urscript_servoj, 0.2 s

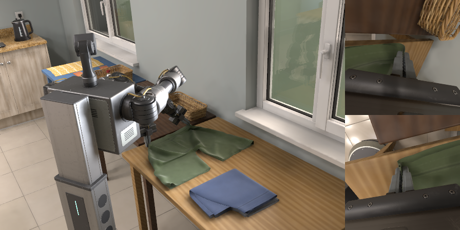R joints 93 -6 -123 99 -57 -3 -49, 420 -2 775, 0 0 -100, 89 -46 0, 4. L joints 82 -11 -119 54 -31 -19 39, 694 -118 806, 60 -31 -74, 65 -35 67, 3. Torso joints 704. Base. Camera -1107 -1103 1836, 77 47 -43, 48 -87 -8
servoj([1.6179, -0.1028, -2.1490, 1.7363, -0.9886, -0.0481, -0.8470]) # right
rq_move(246) # right
servoj([1.4335, -0.1961, -2.0755, 0.9486, -0.5419, -0.3351, 0.6772]) # left
rq_move(248) # left
set_torso([0.704])
set_base([0.000, 0.000, 0.0000])

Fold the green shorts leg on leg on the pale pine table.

servoj([1.6136, -0.1043, -2.1523, 1.7297, -0.9889, -0.0423, -0.8509]) # right
rq_move(245) # right
servoj([1.4330, -0.1970, -2.0758, 0.9457, -0.5408, -0.3338, 0.6761]) # left
rq_move(255) # left
